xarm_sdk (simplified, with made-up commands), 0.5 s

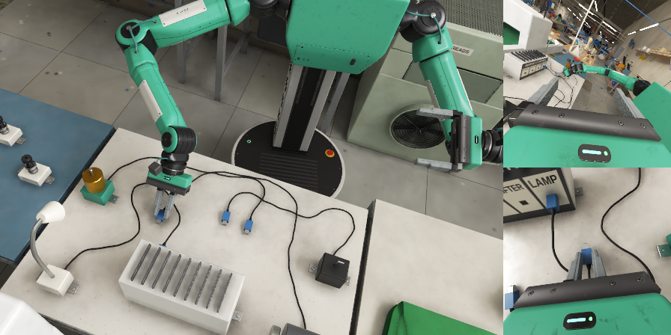R 679 -436 28, 63 -12 -76, -19 -98 0, 19. L 587 150 374, -6 -100 -8, -94 3 35, 110. Camera 1196 -248 993, -59 4 -80, -9 99 11
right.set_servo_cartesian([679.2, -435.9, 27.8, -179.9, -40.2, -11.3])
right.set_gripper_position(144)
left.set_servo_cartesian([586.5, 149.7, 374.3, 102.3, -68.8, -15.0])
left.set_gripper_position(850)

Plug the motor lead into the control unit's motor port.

right.set_servo_cartesian([725.9, -365.6, 80.3, -179.9, -40.3, -11.3])
right.set_gripper_position(0)
left.set_servo_cartesian([586.4, 149.8, 374.4, 102.2, -68.9, -14.9])
